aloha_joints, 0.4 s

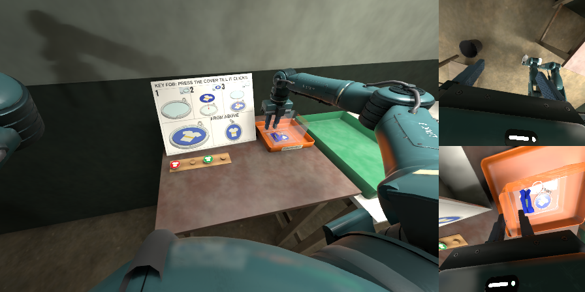R joints 91 55 -96 65 -88 85 -159, 544 -438 80, 0 -1 -100, -19 -98 1, 28. L joints 101 -12 65 99 73 115 87, 354 456 301, 0 0 -100, 0 -100 0, 110. Torso joints 384. Base. Head -20 43. Camera 107 -29 468, 69 -25 -68, -34 -94 0
[1.770, -0.201, 1.131, 1.720, 1.281, 2.003, 1.513, 1.00, 1.588, 0.955, -1.677, 1.138, -1.531, 1.488, -2.773, 0.25, 0.384, 0.000, 0.000, 0.000, -0.350, 0.749]

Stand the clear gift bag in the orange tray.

[1.769, -0.201, 1.132, 1.722, 1.282, 2.002, 1.512, 1.00, 1.735, 0.969, -1.680, 1.163, -1.504, 1.626, -2.763, 0.54, 0.385, 0.000, 0.000, 0.000, -0.349, 0.749]
